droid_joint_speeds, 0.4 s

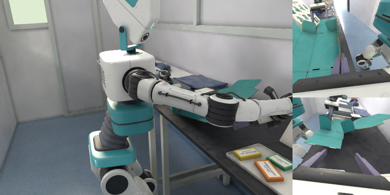R joints 81 59 -89 69 -39 80 -93, 511 -260 98, -4 79 -61, 100 7 2, 118. L joints 81 75 -106 124 -47 35 -75, 343 107 60, 3 -84 -54, -100 -4 0, 3. Torso joints 299. Base. Camera -151 -1085 575, 24 92 -32, 96 -27 -5

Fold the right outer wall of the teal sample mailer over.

[0.01, -0.37, -0.07, -0.17, 0.11, 0.05, 0.36, 0.18, 0.00, 0.00, 0.00, 0.00, 0.00, 0.00, 0.00, 1.00, 0.001, 0.000, 0.000, 0.000]
